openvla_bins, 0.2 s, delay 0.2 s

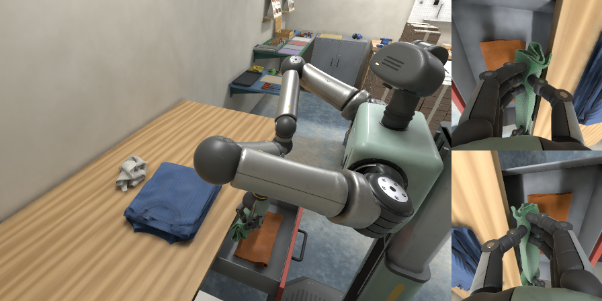R 155 155 1097, -22 75 62, 89 42 -19, 4, tips 0 -8 143, 23 7 145, 0 13 147, -23 8 145. L 78 256 943, -22 76 61, -88 -42 20, 6, tips 0 10 143, 23 -9 145, 0 -13 147, -23 -8 145. Base. Camera 1635, 3 -83 -55

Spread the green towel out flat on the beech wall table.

125 140 137 128 128 128 0 128 128 128 128 128 128 128 128 128 128 128 128 126 140 137 129 128 129 0 128 128 128 128 128 128 128 128 128 128 128 128 128 128 128
